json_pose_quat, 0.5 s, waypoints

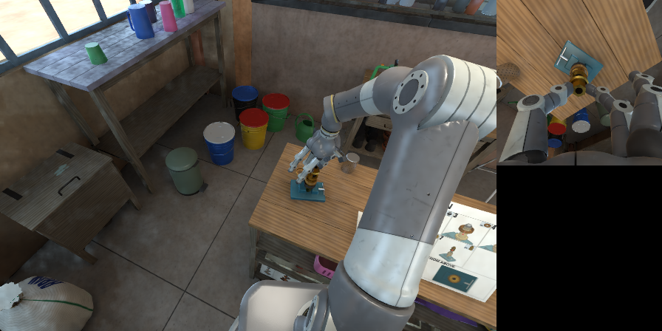R 618 -64 1021, 0 1 -100, -46 89 1, 18, tips 0 -22 175, 30 96 176, 0 20 178, -30 95 176. Base. Head 4 50. Camera 17 162 1725, 64 4 -77, 7 -100 0
{"arm": {"position": [0.618, -0.064, 1.021], "rotation": [0.003, -0.239, 0.971, 0.006], "gripper": 0.018, "thumb": [0.000, -0.022, 0.175], "index": [0.030, 0.096, 0.176], "middle": [0.000, 0.020, 0.178], "ring": [-0.030, 0.095, 0.176]}, "base": [0.000, 0.000, 0.000], "head": [0.070, 0.874]}

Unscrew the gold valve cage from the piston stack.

{"arm": {"position": [0.619, -0.065, 1.022], "rotation": [0.001, -0.575, 0.818, 0.000], "gripper": 0.004, "thumb": [0.000, -0.018, 0.174], "index": [0.030, 0.095, 0.176], "middle": [0.000, 0.014, 0.176]}, "head": [0.076, 0.870]}
